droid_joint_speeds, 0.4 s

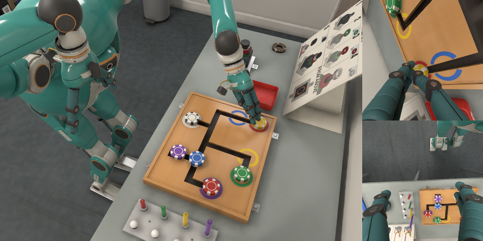R joints 26 124 37 115 -44 103 139, 325 -296 243, 0 0 -100, 0 100 0, 126, tips 0 -75 146, 12 74 147, -12 74 147. L joints 117 46 -84 87 -106 56 -136, 659 -7 39, 50 -29 -82, -70 41 -58, 0, tips 0 -24 139, 12 -24 157, -12 -22 157. Torso joints 392. Camera 689 -643 764, -23 57 -79, 92 38 0

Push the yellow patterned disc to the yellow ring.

[0.00, 0.00, 0.00, 0.00, 0.00, 0.00, 0.00, 0.00, 0.000, 0.000, 0.000, 0.000, 0.000, 0.000, 0.000, 0.000, 0.000, -0.06, 0.05, 0.00, -0.06, 0.03, -0.06, -0.13, 1.00, 0.000, 0.003, 0.001, 0.000, 0.002, -0.004, 0.000, 0.003, 0.001, 0.000]
